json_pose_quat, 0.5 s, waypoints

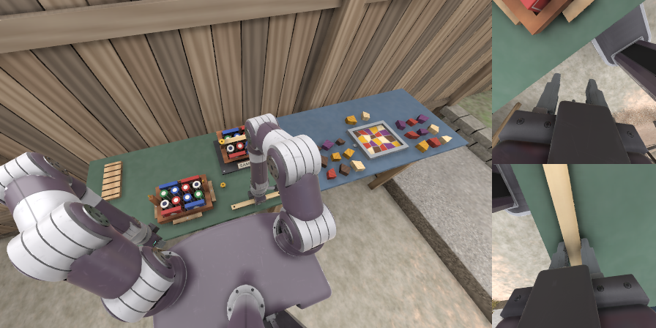R 299 -173 14, 1 0 -100, 100 -1 1, 25. L 231 295 99, -1 0 -100, -73 -68 1, 46. Base. Camera 8 -20 901, 50 -16 -85, -31 -95 0
{"right": {"position": [0.299, -0.173, 0.014], "rotation": [0.002, 0.709, 0.705, 0.002], "gripper": 0.025}, "left": {"position": [0.231, 0.295, 0.099], "rotation": [0.004, 0.917, -0.400, -0.002], "gripper": 0.046}, "base": [0.000, 0.000, 0.000]}

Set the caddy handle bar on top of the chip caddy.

{"right": {"position": [0.299, -0.171, 0.020], "rotation": [-0.001, 0.709, 0.705, 0.002], "gripper": 0.013}, "left": {"position": [0.231, 0.294, 0.098], "rotation": [0.002, 0.916, -0.402, -0.004]}, "base": [0.000, -0.001, 0.000]}
